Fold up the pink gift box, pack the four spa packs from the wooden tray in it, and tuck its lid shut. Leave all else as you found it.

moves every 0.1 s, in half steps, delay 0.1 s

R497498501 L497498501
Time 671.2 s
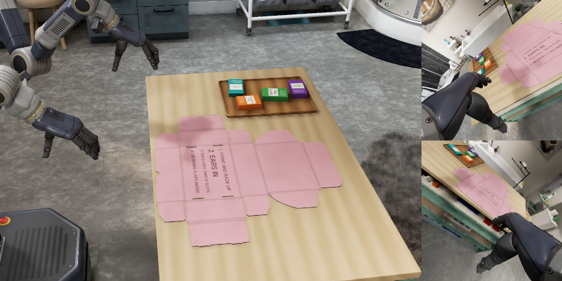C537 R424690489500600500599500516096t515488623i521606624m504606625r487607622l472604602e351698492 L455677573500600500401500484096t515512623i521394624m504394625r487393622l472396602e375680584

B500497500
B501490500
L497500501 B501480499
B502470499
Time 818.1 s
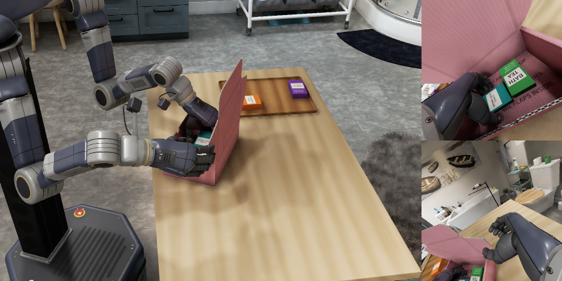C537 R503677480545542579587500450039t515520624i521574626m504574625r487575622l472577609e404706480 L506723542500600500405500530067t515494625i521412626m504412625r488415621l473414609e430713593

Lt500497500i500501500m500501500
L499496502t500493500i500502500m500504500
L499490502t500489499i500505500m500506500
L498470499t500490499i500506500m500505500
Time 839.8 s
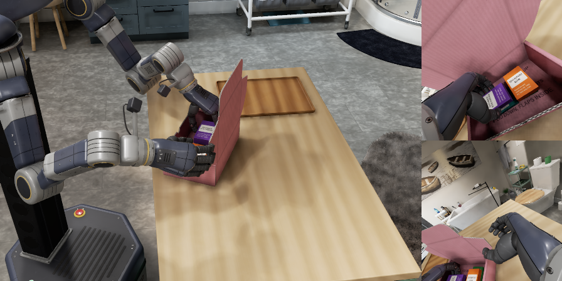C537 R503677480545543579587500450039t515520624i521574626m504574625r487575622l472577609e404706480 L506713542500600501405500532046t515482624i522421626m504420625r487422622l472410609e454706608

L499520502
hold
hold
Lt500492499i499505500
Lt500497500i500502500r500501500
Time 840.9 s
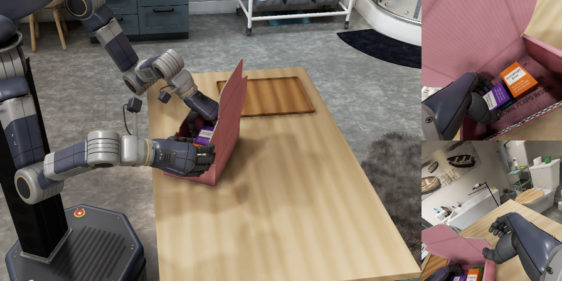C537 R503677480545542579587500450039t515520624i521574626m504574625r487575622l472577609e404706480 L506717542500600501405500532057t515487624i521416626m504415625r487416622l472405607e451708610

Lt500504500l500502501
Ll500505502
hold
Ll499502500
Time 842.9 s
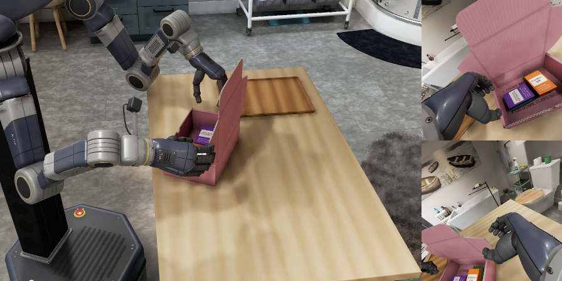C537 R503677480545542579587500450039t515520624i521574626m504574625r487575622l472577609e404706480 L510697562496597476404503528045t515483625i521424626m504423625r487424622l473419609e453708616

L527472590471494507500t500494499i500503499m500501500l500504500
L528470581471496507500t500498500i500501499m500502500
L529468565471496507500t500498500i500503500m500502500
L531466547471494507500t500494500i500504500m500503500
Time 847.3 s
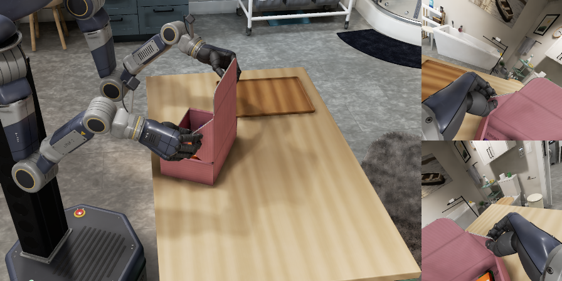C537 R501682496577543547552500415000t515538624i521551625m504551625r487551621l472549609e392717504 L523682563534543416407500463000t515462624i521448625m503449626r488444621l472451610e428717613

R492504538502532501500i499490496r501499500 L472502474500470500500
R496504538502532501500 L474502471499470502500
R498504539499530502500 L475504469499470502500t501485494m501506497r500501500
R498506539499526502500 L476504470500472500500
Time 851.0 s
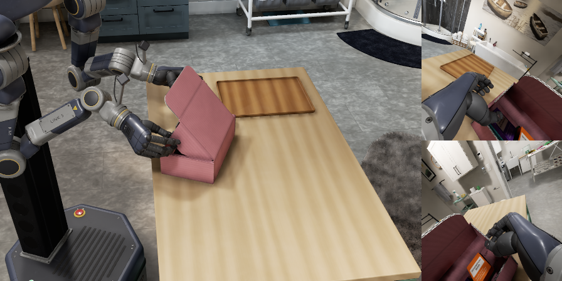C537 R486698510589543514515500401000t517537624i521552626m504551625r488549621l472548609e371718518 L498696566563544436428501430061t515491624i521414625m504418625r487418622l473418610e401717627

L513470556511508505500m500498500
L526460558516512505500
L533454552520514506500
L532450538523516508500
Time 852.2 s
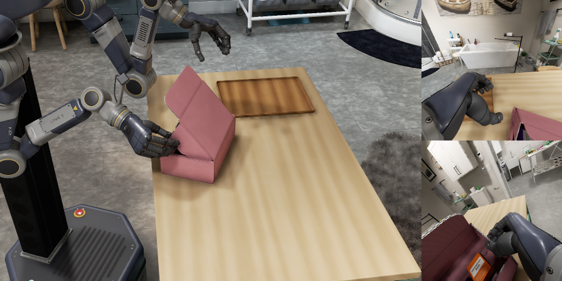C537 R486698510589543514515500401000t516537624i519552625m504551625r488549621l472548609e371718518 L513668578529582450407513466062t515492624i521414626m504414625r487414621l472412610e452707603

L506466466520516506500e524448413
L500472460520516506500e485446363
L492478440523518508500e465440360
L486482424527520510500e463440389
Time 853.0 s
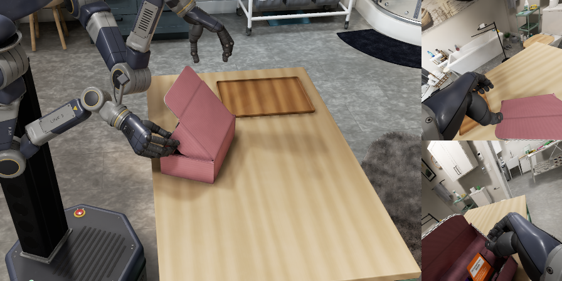C537 R486698510589543514515500401000t516537624i519552625m504551625r488549621l472548609e370718518 L508659548504598483400504501062t515492624i521414626m504414625r487414621l472412610e450680561

L469504405522516507500e451470454
L469512415517514507500e462482470
L474524430512510503500e479500491
L476532446509508501500e489514502
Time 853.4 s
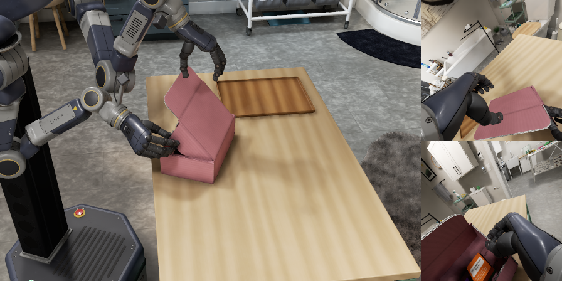C537 R486698510589543514515500401000t515537624i519552625m504551625r488549621l472548609e370718518 L502662529498600497401498512062t515492624i521414626m504414625r487414621l472412610e442675554

L479534460506506502500e495520508
L481530471503504502500
L488516485
L495504497
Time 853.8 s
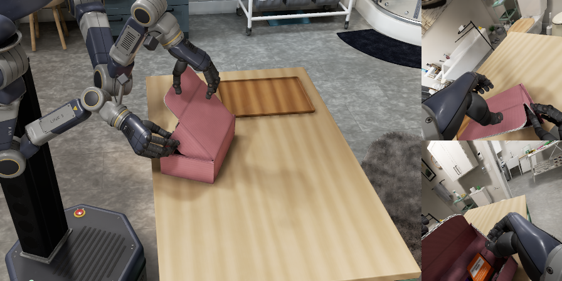C537 R486698510589543514515500401000t515537624i519552625m504551625r488549621l472548609e370718518 L499668523497600501401496515062t515492624i521414626m504414625r487414621l472412610e441678555

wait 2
Rt498515495
hold
L501498503
hold
L501500503
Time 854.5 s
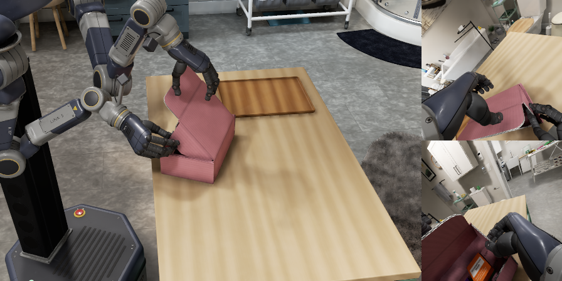C537 R486698510589543514515500401000t515536624i519552625m504551625r488549621l472548609e370718518 L499668523497600500401497515062t515492624i521414626m504414625r487414621l472412610e440678555

hold
hold
hold
L492502504
L487506508500498500500
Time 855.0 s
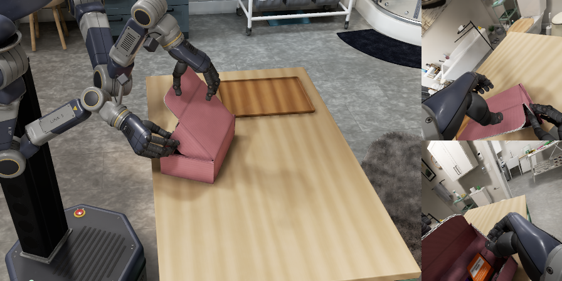C537 R486698510589543514515500401000t515537624i519552625m504551625r488549621l472548609e370718518 L499668523497600500401497515062t515492624i521414626m504414625r487414621l472412610e440678556

L485508509501496498500
L483510511500494500500e481512500
L483514511e476510496
L482516510501498503500e476510496
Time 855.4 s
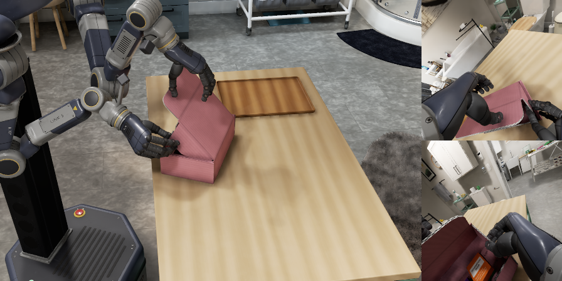C537 R486698510589543514515500401000t515536624i519552625m504551625r488549621l472548609e370718518 L496670524497600500401497512061t515491624i521414626m504414625r487414621l472412610e438681556

L480522508503498507500e474508495
L480528508503498509500t499502500e470506495
L483530508502500508500t499504500e467506495
L486532507501502506500e466510497
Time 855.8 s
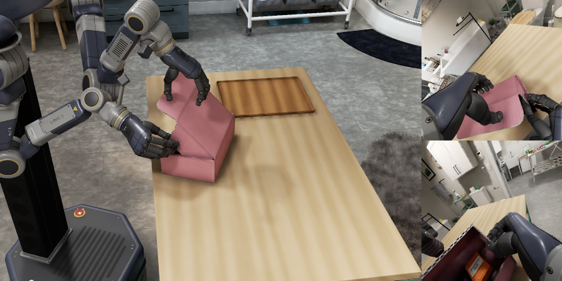C537 R486698510589543514515500401000t513536624i519551625m504551625r488549621l472548609e370718518 L492675526491600501401491511062t516491624i521414626m504414625r487414621l472412610e430682554

L489534505501502503500t498502500e470514502
L492532504e475514505
L498530503500500500500e480514506
L501530503501500498500e481516507
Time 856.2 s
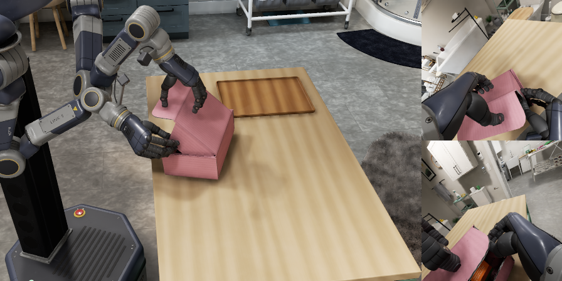C537 R486698510589543514515500401000t513536624i519550625m504551625r488549621l472548609e370718518 L490681526488599501401488511065t516495624i521414626m504414625r487414621l472412610e425684554

Rt502516495m501500500 L501528503501500491500t497498500
L500524500499500483500t497497500
L501520503498500482500
L501514503498500484500t498497500
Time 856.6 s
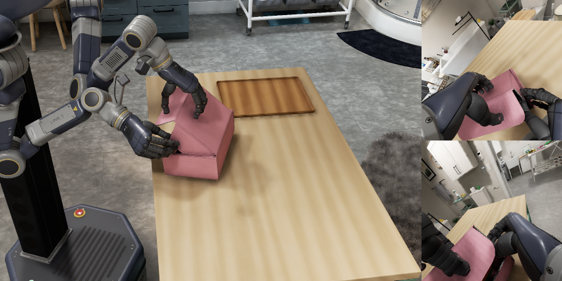C537 R486698510589543514515500401000t513536624i519550625m504551625r488549621l472548609e370718518 L491685526495600501401495511064t515494624i521414626m504414625r487414621l472412610e422688556

L499506502
L499500502500500500500
L499490502502500508500t500498500
L501480503502500516500
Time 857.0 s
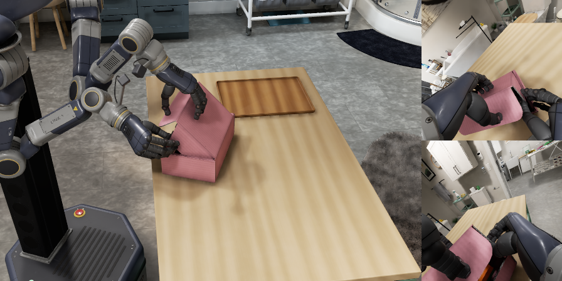C537 R486698509589543514515500401000t513536624i519551625m505551625r488549621l472548609e370718518 L491685526497600501401497511062t513492624i521414626m504414625r487414621l472412610e422689557

L499476504501500517500e513458473
L498478503502500516500t501498501e506460476
L498486503
Lt501499501
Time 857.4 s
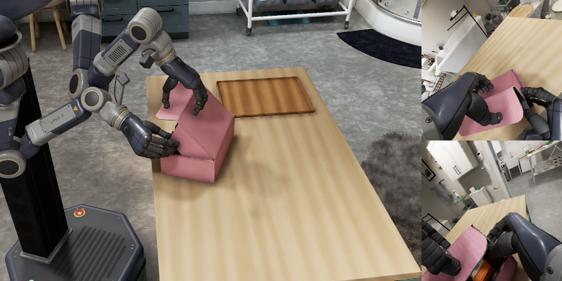C537 R486698509589543513515500401000t514536624i519551625m505551625r488549621l472548609e370718518 L491681526486599502402486511062t514491625i521414626m504414625r487414621l472412610e424682553

Lt501499500
Lt501500500
Rt503519493i501485494m500498499r500499499
Rt504530486i500479490m500495497r500498499
Rt504533484m500494497r500498499 Lt501500499
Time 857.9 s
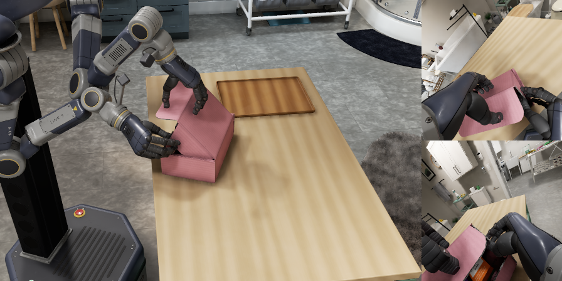C537 R486698509589543514515500401000t517536625i525551625m504551625r488549620l472548609e370717518 L491681526486599502402486511063t515492625i521414626m504414625r487414621l472412610e424682552

Rt501535483i494481491m500494498
Rt501519493i498489496m500497499
R497498501t501501500i502497499m500499500r500501500
R496496499500500500500t502497500i503500499m500501499r500502500l500501500 Lt499499500
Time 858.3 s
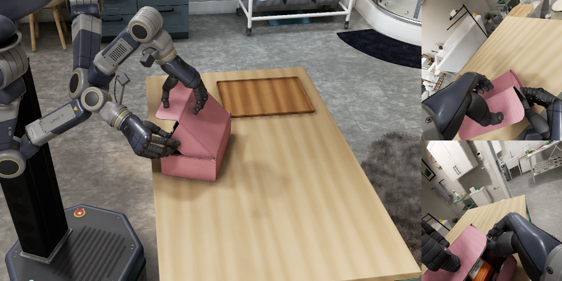C537 R486698509589543514515500401000t516538624i521552626m504551625r488547620l472549609e370718518 L491681526486599502402486511063t516492624i521414626m504414625r487414621l472412610e424682552

Rt501497499i503502499m500503499r500504500l500503500
R496494502t501497500i502503500m501504500r500505501l499504500 Lt498499500
R494492501t500494500i501510500m501510501r500511501l500509500 L499500502
R486490500t499486500i500515500m500516501r500515501l499518501e495500497
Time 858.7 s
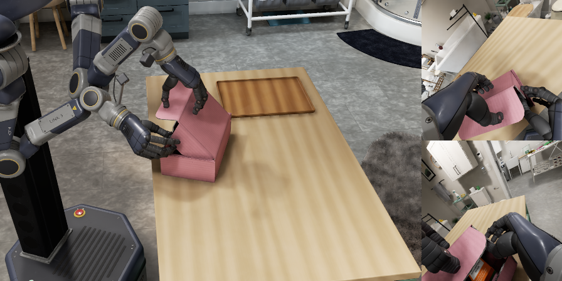C537 R485697509589543514515500401009t517532625i525556625m505556625r488554621l472554609e370717518 L491681526486599502402486511062t516492624i521414626m504414625r487414621l472412610e424682552

R475488498t498480500i499519500m500519500r500523501l499523501 Lt498500501
R467486495t499476500i498525500m499526500r500525501l500526501
R464484486t499475500i498528500m500528500r500527501l500524498
R469486475500496500500t500479499i497526499m500524501r500523501l500520495 Lt499499500
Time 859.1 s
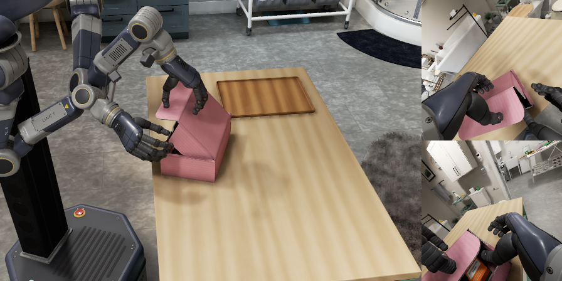C537 R480695508589543514515500401057t515509625i524581626m504581625r488580622l471582611e367717518 L491681526486599502402486511063t515492625i521414626m504414625r487414621l472412610e424681552

R473488461500488500500t500485499m500518500r499519499l502514495
R478488450500482500500i498507500
R485490447500476500500l500508496
R491494448500474500500i500501500r500502500
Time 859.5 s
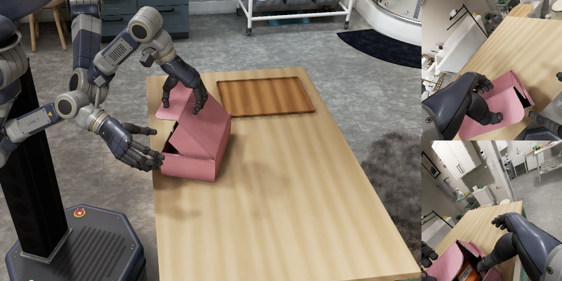C537 R475692497586544525527501404096t515490624i521603625m504604626r487603621l473600604e359714525 L491681526486599502402486511062t515492625i521414626m504414625r487414621l472412610e424682552

R500500452500472500500
R509506458500468500500
R518512466501464498500
R524516470499462497500
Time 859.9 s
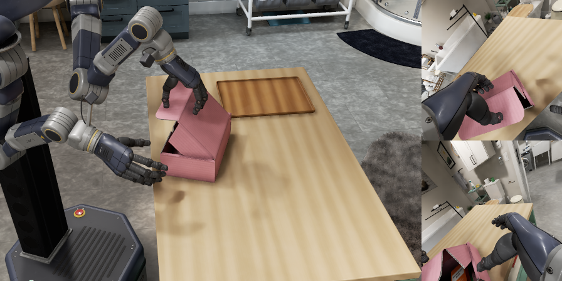C537 R475693488580544542546501411096t515490624i521603625m504604626r487604622l472603603e365716525 L491681526486599502402486511063t515492625i521414626m504414625r487414621l472412610e424682552

R528520475499462497500 Lt500499499
R530520479501462498500
R531520482501462498500
R532520485501462498500 Lt500499500
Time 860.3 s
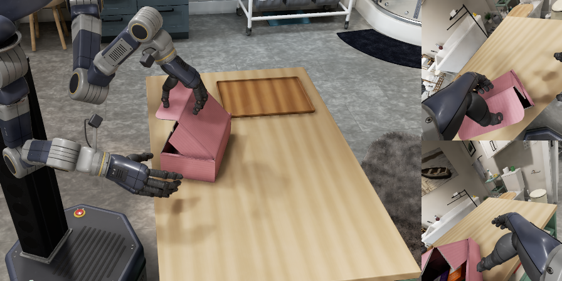C537 R482698483565542563569501428096t515490624i521603625m504604626r487604622l472603603e381719518 L491681526486599502402486511063t515492624i521414626m504414625r487414621l472412610e424682552

R532520488501464498500
R533520490501464498500
R532518492501462498500
R531516496500462500500 Lt500498501
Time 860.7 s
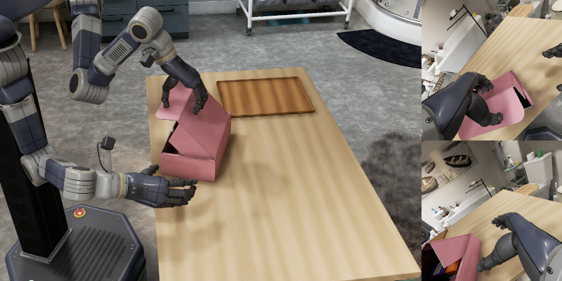C537 R488703481545540580587501451096t515490624i521603625m504604626r487604622l472603603e396717509 L491681526486599502402486511063t515492624i521414626m504414625r487414621l472412610e424682552

R532516499500464500500
R532518502501464498500
R532516506503464499500
R533516512502464501500
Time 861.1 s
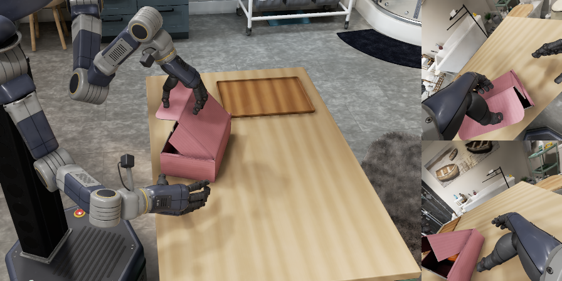C537 R494707481521538590597500477096t515490624i521603625m504604626r487604622l472603603e409712498 L491681526486599502402486511063t515492625i521414626m504414625r487414621l472412610e424682552

R533516519500466500500
R533514529500466500500 Lt501499500
R530512549500468500500
R528510564500470500500
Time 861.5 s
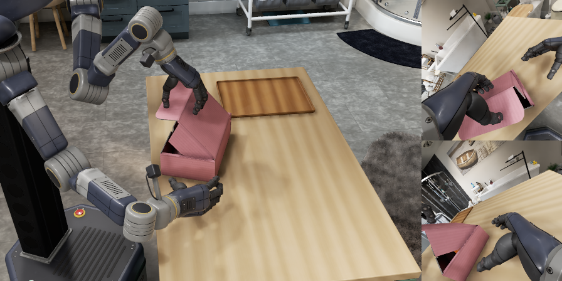C537 R502710487493537593600500507096t515490624i521603625m504604626r487604622l472603603e423701489 L491681526486599502402486511063t515492625i521414626m504414625r487414621l472412610e424682552

R522508572500472500500
R518504571498476499500
R510504562498482499500
R501504549500486500500
